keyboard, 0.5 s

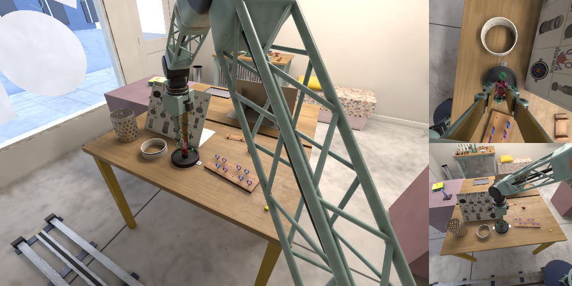R -151 531 747, -1 100 -1, 46 1 89, 31. Base. Camera 651, 0 59 80, 100 0 0

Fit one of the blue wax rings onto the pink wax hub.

> d17 r14 s8
